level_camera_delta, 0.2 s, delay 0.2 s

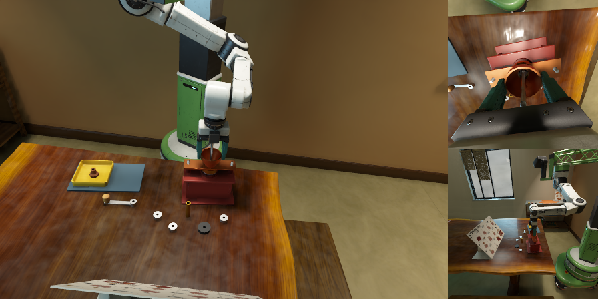R 23 621 769, 0 100 0, 100 0 8, 72. Base. Camera 800, 7 61 79, 99 -11 0

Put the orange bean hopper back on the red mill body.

R500500500500500500516 B500500500
